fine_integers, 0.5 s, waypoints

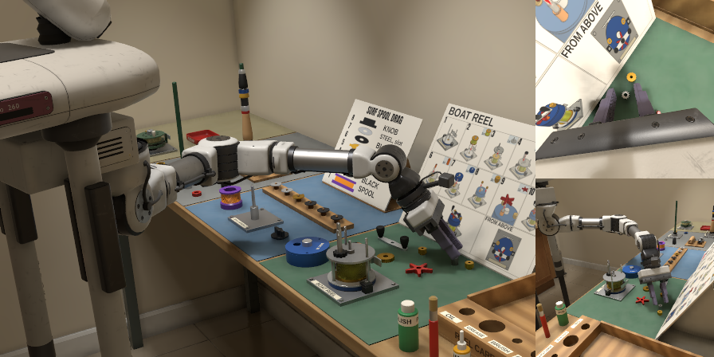R 847 -268 36, 30 -50 -81, -85 -52 0, 32. Camera -443 -1269 744, 60 74 -31, 76 -65 -8
84675,-26832,3598,23798,-13361,7694,3222

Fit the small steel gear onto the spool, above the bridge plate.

84860,-26813,2181,23815,-13343,7721,3222
